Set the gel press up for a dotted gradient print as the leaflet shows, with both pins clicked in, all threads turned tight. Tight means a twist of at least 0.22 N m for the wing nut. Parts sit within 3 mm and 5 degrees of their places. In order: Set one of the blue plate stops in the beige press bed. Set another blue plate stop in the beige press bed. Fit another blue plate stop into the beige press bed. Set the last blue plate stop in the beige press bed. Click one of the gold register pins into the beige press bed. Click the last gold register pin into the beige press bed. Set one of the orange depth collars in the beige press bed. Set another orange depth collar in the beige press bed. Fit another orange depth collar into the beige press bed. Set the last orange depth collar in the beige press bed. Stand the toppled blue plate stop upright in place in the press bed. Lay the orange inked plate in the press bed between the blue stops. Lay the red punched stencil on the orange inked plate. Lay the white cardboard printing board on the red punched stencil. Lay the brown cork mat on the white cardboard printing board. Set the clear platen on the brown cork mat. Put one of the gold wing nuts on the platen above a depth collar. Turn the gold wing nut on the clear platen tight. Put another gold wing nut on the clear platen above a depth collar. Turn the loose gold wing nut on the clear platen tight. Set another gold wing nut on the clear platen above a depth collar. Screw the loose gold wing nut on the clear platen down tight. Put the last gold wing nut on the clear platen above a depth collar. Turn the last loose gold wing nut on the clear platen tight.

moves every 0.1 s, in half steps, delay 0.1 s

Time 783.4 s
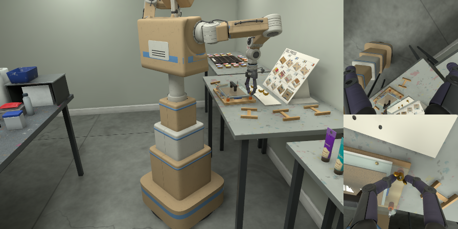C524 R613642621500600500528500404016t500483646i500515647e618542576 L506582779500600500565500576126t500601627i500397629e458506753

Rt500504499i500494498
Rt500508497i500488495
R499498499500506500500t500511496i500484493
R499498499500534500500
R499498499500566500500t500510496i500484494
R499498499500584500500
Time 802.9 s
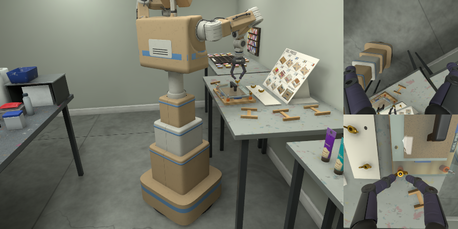C524 R608635683499600500401499487021t500481646i500519646e614534638 L487582792500600500555500584126t500601627i500397629e443506761

R500498497500392500500
R500498497503390500500e499508504
R500496497503394500500
R498498496501432499500
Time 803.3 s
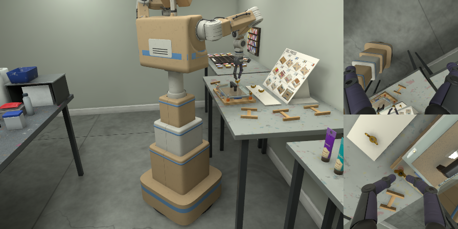C524 R608635683499600500439499421021t500481646i500519646e614534639 L487582792500600500555500584126t500601627i500397629e443505761

R498502496503470497500
R498520496503478497500
R498536496501478499500e502536504
R499530499500522500500e503548503
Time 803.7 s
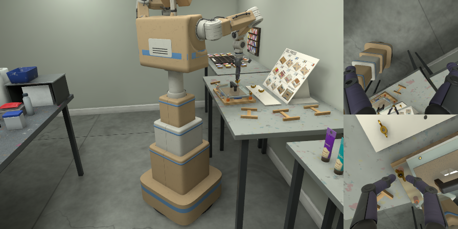C524 R608638683501600500463501407021t500481646i500519646e614534639 L487582792500600500555500584126t500601627i500397629e443505761

R500510497500576500500e508540494
R500496497501606501500e508524491
R498498496501612501500
R500500497500612500500
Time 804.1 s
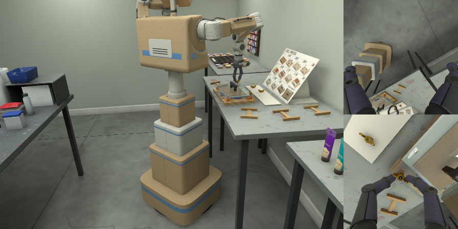C524 R608641683500600501422500438022t500481646i500519647e615541638 L487582792500600500555500584126t500601627i500397629e443505761

R500498497500610500500e501512501
R500498497500612500500i500499500
R500498497500610500500
R500498497500610500500
